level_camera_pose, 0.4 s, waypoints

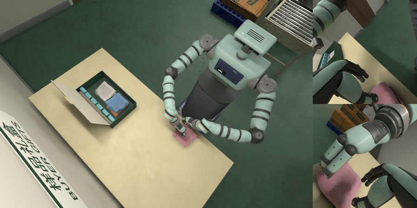R 245 1159 320, 5 100 -5, 72 -7 -69, 38, tips 12 14 104, 18 65 105, 3 65 105. L 304 1159 373, 5 100 -5, 72 -7 -69, 39, tips 13 -14 105, 18 -65 106, 3 -65 105. Base. Camera 1257, 7 91 41, 100 -7 0
R561790330505600495572493431038t500500500i500500500m500500500 L576790343505600495572493431039t500500500i500500500m500500500 B500500500

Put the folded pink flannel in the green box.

R560807331505600495572493431038t500499500 L575806344505600495572493431039m500499500
